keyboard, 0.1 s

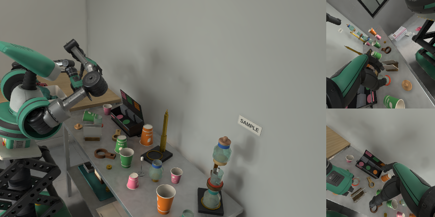R -366 654 1613, 0 100 0, 82 0 58, 96, tips 15 -12 123, 23 106 124, 6 106 125, -10 41 66, -21 39 60. L -454 825 1669, 12 99 0, -61 7 79, 24, tips 15 -28 124, 23 -66 125, 6 -66 125, -10 -40 66, -22 -39 59. Base. Camera 1795, 4 45 89, 100 -10 0

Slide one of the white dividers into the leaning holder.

L> d11 f7 s9 e4 l1
